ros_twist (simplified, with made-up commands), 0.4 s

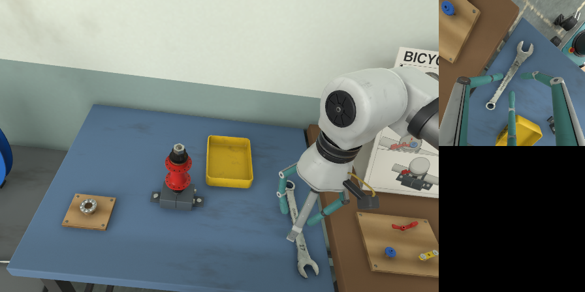R 413 -386 30, 0 0 -100, -8 100 0, 47, tips 0 -30 200, 26 15 200, -26 15 200. Camera 86 -187 554, 70 -6 -71, 2 -99 11

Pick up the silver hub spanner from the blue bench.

twist: {linear: {x: 0.001, y: 0.002, z: -0.019}, angular: {x: -0.01, y: -0.02, z: -0.02}}
gripper: {position: 0.048}
thumb: {thumb_x: 0.000, thumb_y: 0.000, thumb_z: 0.000}
index: {index_x: 0.000, index_y: 0.000, index_z: 0.000}
middle: {middle_x: 0.000, middle_y: 0.000, middle_z: 0.000}
